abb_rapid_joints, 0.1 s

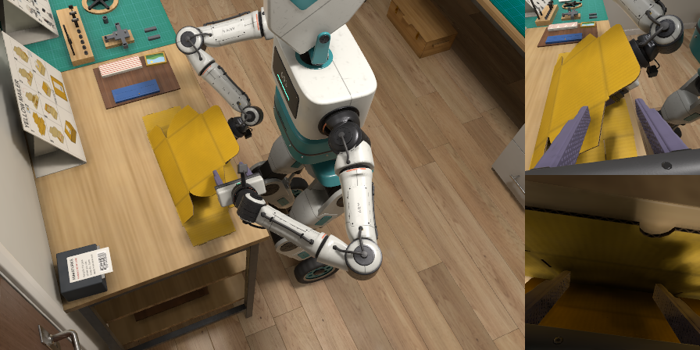R joints 78 14 -121 126 10 -99 120, 435 -29 19, 83 7 -55, -8 100 0, 128. L joints 56 76 -66 127 123 -50 126, 339 110 130, 0 -82 -57, -100 -4 7, 70. Torso joints 316. Base. Camera 552 903 1424, -20 -49 -85, -95 30 5
T_ROB_R: MoveAbsJ [78.1,13.9,-120.6,125.5,9.6,-99.2,119.9], vmax, fine, tool0;
T_ROB_R: g_MoveTo 127.7;
T_ROB_L: MoveAbsJ [55.9,75.8,-65.8,126.9,122.9,-49.7,126.2], vmax, fine, tool0;
T_ROB_L: g_MoveTo 70.0;
Set_torso [315.5];
Set_base [0.0,0.0,0.0];

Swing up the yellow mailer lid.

T_ROB_R: MoveAbsJ [77.8,14.4,-120.7,124.9,10.8,-97.4,119.7], vmax, fine, tool0;
T_ROB_L: MoveAbsJ [57.0,74.7,-65.2,125.4,123.3,-51.3,126.9], vmax, fine, tool0;
T_ROB_L: g_MoveTo 69.9;
